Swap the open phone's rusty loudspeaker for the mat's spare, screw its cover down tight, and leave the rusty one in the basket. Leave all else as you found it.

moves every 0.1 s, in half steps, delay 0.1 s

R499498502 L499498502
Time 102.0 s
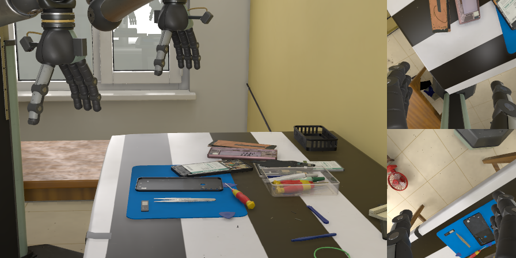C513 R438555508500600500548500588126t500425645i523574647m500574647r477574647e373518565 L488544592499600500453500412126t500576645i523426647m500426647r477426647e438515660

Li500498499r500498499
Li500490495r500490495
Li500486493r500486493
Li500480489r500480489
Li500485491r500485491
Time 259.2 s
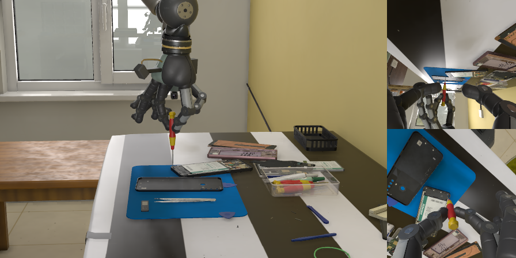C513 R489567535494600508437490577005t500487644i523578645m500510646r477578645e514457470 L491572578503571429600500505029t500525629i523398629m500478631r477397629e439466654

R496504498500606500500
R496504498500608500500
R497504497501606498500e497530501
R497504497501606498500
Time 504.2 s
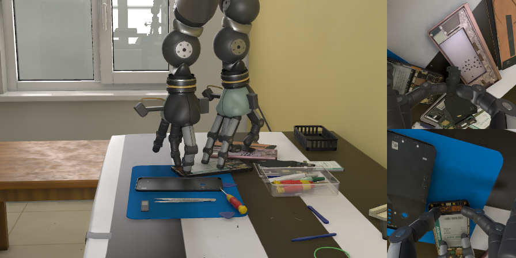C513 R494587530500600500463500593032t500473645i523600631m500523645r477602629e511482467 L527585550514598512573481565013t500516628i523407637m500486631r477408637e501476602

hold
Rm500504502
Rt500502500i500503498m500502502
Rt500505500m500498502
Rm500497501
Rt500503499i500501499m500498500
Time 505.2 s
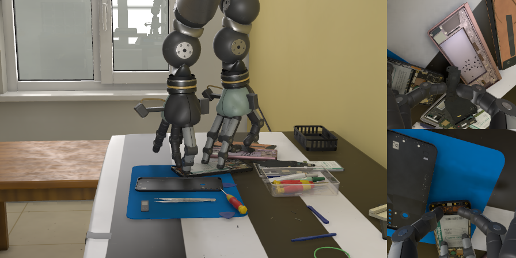C513 R494587529500600500463500593018t500479644i523600632m500515643r477600631e511482466 L527585550514598512573482565013t500516628i523407637m500486631r477408637e501476602

Rt500497502i500505496m500511505r500505496
Rt500496502
Rt500496502
Rt500497501m500508502
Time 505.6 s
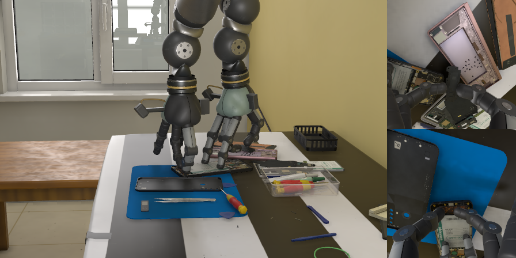C513 R494587529500600499463501593015t500479645i523600632m500513644r477600631e511482467 L527585550514598512574481565013t500516628i523407637m500486631r477408637e501476602

Rm500509503
R499500497500500500500m500509503 L498498499500500500500
Rm500510503
Rm500509503
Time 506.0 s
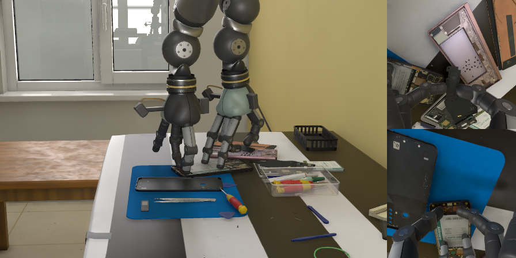C513 R494587529500600500463501593021t500478645i523602630m500516645r477602630e511482467 L527585550513598511574482565013t500516628i523408637m500486631r477408637e500476603

Rt500501500m500509503
hold
Rm500509503 L498502499
Rm500509503 L500504500
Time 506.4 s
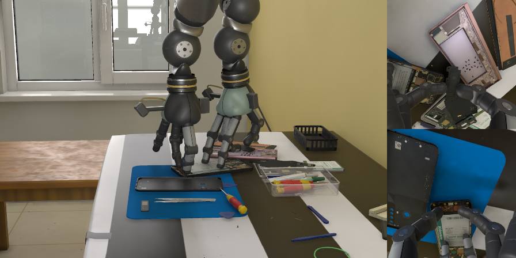C513 R494587529500600500463500593023t500478645i523602630m500518646r477602630e511482467 L527585550514598512574482565013t500516628i523408637m500486631r477408637e501476603

Rm500510503
hold
L498502499
hold
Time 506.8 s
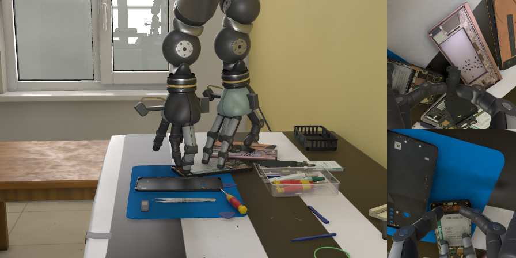C513 R494586529500600500463500593025t500478645i523602630m500521647r477602630e511482467 L527585550513598511574483565013t500516628i523408637m500486631r477408637e500476603

hold
R498504499m500506502
R498502499
R498496499m500505502
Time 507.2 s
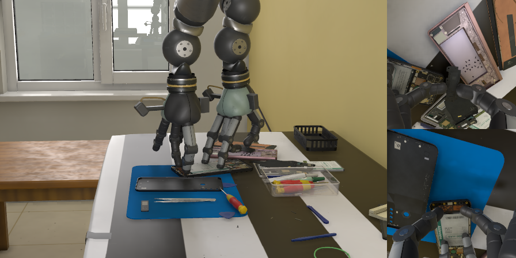C513 R494586530500600500463500593026t500478645i523602630m500522647r477602630e511482466 L527585550513598511574483565013t500516628i523408637m500486631r477408637e500476603

R498492499
R497492501m500502501
R497492503500502500500m500496499 L498502499
Rm500494498
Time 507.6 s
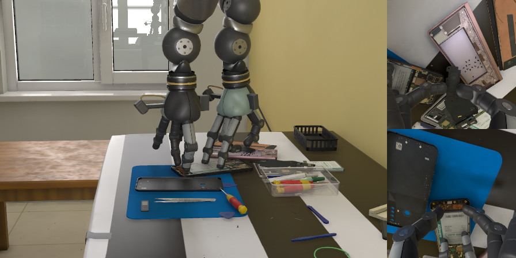C513 R494585530500600500463500593030t500478645i523602630m500526649r477602630e511481467 L527585550513599511574483565013t500516628i523408637m500486631r477408637e500476603

hold
hold
Rt500498500m500501500
Rt500495500m500504500
hold
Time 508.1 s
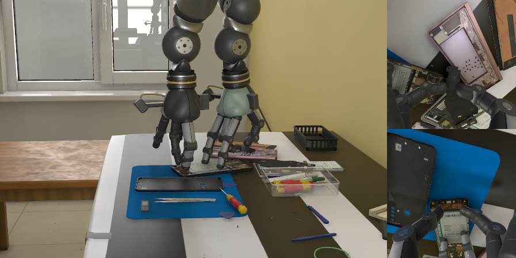C513 R494585530500600500464500593026t500477645i523602630m500521647r477602630e511481467 L527585550513599511574483565013t500516628i523408637m500486631r477408637e500476603

hold
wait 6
R497500501t500504500m500497500
R497500503t500506500m500494500
R497500503t500506500
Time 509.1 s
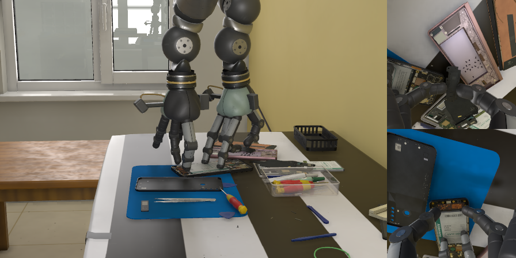C513 R494585530500600500464500593031t500475645i523602630m500523647r477602630e511481467 L527585550513599511574483565013t500516628i523408637m500486631r477408637e500476603

Rt500503499m500497499
Rt500507498i500499501m500491497r500499501
Rt500503499i500500499m500497499r500500499
Rt500506498i500499501m500492498r500499501
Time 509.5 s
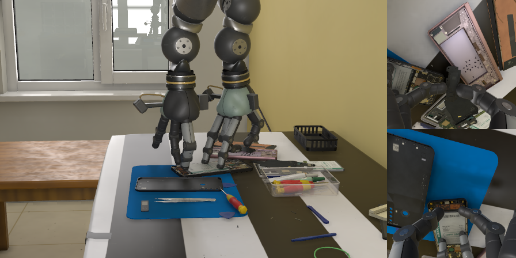C513 R493585531500600500464500593020t500480645i523602630m500518646r477602630e511481468 L527585550513599511574483565013t500516628i523408637m500486631r477408637e500476603

Rt500499501i500502498m500503502r500501499
Rr500503497
Rr500502498
Rm500502500r500502498
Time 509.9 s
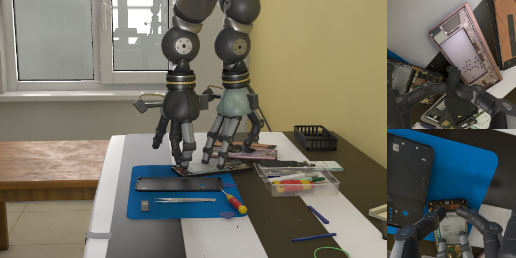C513 R493585531500600500464500593018t500481645i523601631m500517647r477601631e511481468 L527585550513599511574483565013t500516628i523408637m500486631r477408637e500476603

R498504499t500499500r500503497
R498508499
R498508499
R499506497
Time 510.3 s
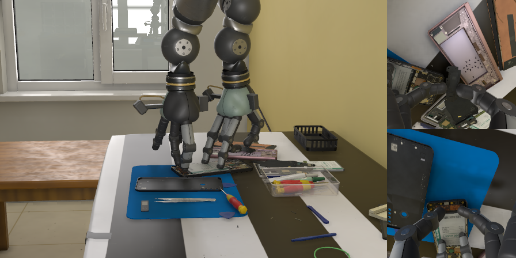C513 R493586531500600500464500593019t500481645i523601631m500518646r477600631e511482468 L527585550513599511574483565013t500516628i523408637m500486631r477408637e500476603

R499504497
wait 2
Rm500501501
R499502497
R500502496
R501502494
